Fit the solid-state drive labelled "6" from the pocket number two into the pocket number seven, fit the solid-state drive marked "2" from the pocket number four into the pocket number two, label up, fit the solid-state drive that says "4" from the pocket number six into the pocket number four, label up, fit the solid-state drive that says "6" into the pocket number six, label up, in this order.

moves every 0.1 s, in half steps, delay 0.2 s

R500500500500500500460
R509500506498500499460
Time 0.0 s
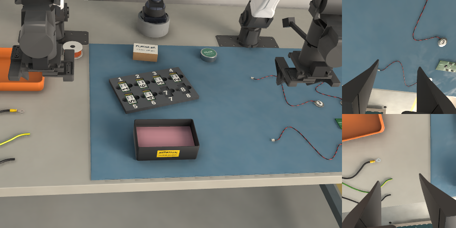C542 R447660439500600504599500515075 L594662461499600502599500516075

R521500513496498498460
R539498522493496497475
R556496531489492495500
R570496541484490496500
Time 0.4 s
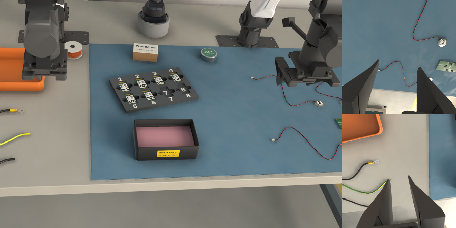C542 R449661441500600503599499516033 L594662461499600502599500515075

R578494547482490497500
R581494550482490497500
R584496549483488495500
R583502551484488496500
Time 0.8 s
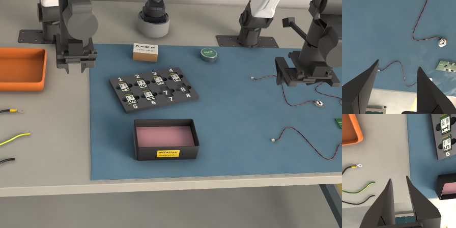C542 R463660449503600493597499523028 L594662461499600502599500515075

R585508552484488496500
R584518553483490495500
R583530555483490495500
R578538553484490496500
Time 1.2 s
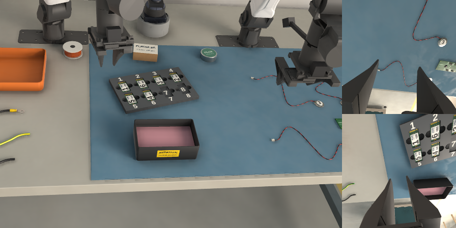C542 R480661459508598482595498532028 L594662461499600502599500515075

R572544546486490498500
R560542537487492499500
R549538533492494499500
R536532528494494500500
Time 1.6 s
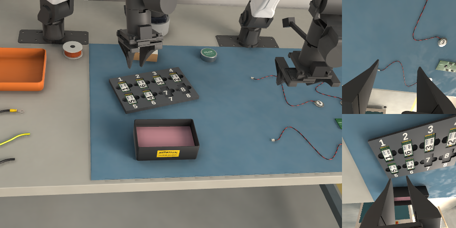C542 R495669469512596473592500539028 L594662461499600502599500515075

R522528520496496500500
R513518512
hold
hold
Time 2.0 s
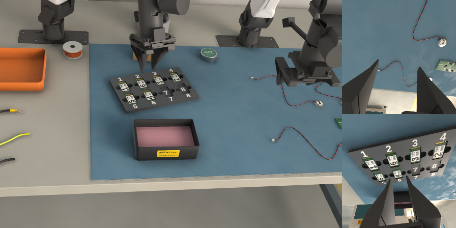C542 R502674473514594470591500542028 L594662461499600502599500515075

hold
R494518498502500501500
R488530497506500502500
R484534498
R486530497506500502500
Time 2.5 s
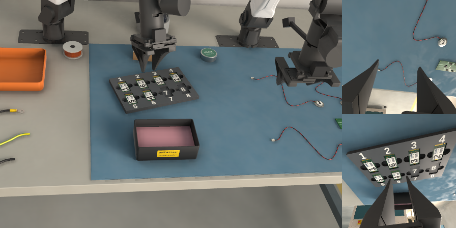C542 R502675473514594470591500542028 L594662461499600502599500515075

R491524496
R496518498
R498516499
R500514500
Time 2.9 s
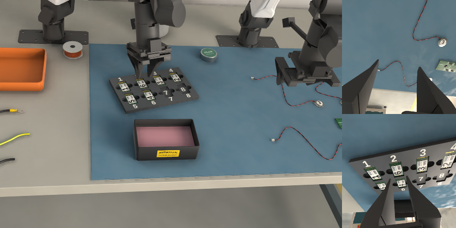C542 R500681473512596473591500542028 L594662461499600502599500516075

R499512502
R500510500
hold
hold
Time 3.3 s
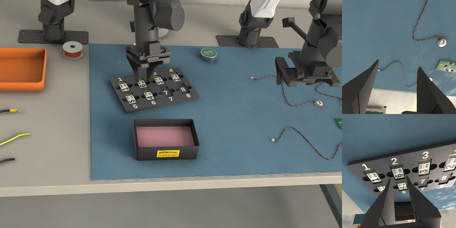C542 R499683473512595473591500542028 L594662461499600502599500515075

hold
R499508502
R499512502
R499516502502502501500
R502514501
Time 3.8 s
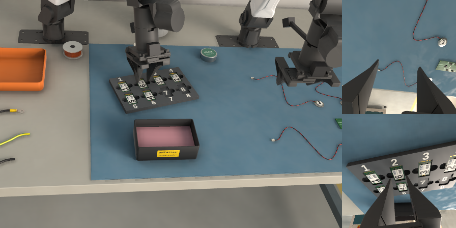C542 R500683473513595473591500542028 L594662461499600502599500515075

R500512500
R499510502
R499510502
R500510500500500500500
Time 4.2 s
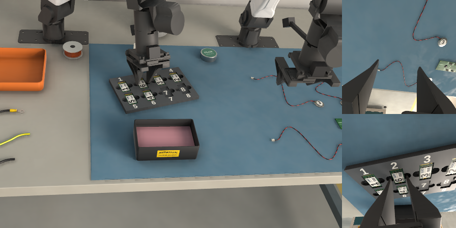C542 R500685473512596473591500542028 L594662461499600502599500515075

hold
hold
R500508500500500500491
hold
hold
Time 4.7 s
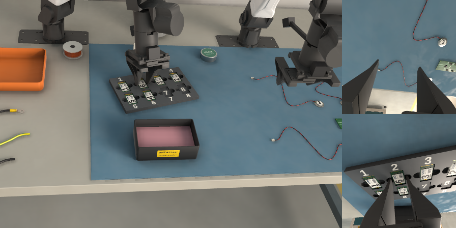C542 R499686473512596473591500542028 L594662461499600502599500515075

hold
hold
R500508500500500500497
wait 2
R498496499
R501484498498500499500
R503474499
R506470496
